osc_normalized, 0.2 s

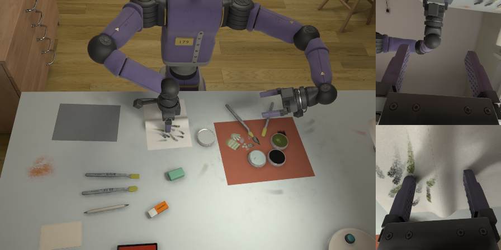R 351 -91 13, 0 0 -100, -100 -7 0, 58. L 392 209 161, -11 -90 -42, 99 -12 0, 68. Camera 983 -156 958, -54 12 -83, 8 99 9

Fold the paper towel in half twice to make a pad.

[0.001, 0.001, 0.000, 0.000, 0.000, 0.000, -0.48, 0.000, 0.000, 0.000, 0.000, 0.000, 0.000, -1.00]
